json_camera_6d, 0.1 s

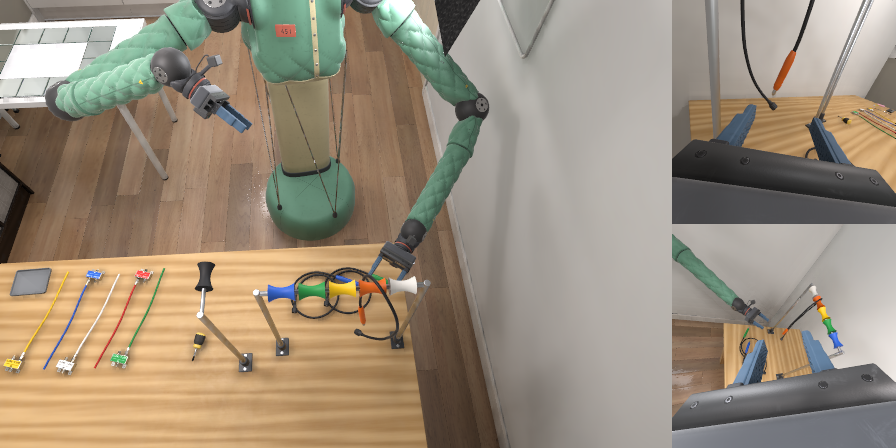R -226 -240 1023, 77 61 19, -3 34 -94, 50. L 150 179 1345, -55 73 -40, -83 -48 27, 75. Camera 1463, 0 -48 -88
{"right": {"position": [-0.226, -0.240, 1.023], "rotation": [0.635, -0.719, -0.281, -0.032, 0.339, -0.940], "gripper": 0.050}, "left": {"position": [0.150, 0.179, 1.345], "rotation": [-0.002, -0.480, -0.877, -0.834, -0.483, 0.266], "gripper": 0.075}}

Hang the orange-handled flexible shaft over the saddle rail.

{"right": {"position": [-0.226, -0.240, 1.023], "rotation": [0.636, -0.719, -0.281, -0.032, 0.340, -0.940], "gripper": 0.050}, "left": {"position": [0.153, 0.176, 1.348], "rotation": [0.000, -0.482, -0.876, -0.833, -0.485, 0.267], "gripper": 0.075}}
